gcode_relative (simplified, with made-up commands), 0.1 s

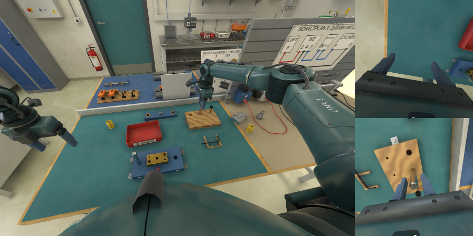R 614 -244 91, 1 0 -100, 100 0 1, 35. L 410 369 151, 0 0 -100, 0 -100 0, 95. Base. Head -10 45. Camera 109 -14 520, 70 -12 -71, -17 -99 0

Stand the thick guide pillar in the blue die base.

T1 G91 G1 X0.0 Y-0.3 Z-0.1 A0.0 B0.0 C0.0 S0.5
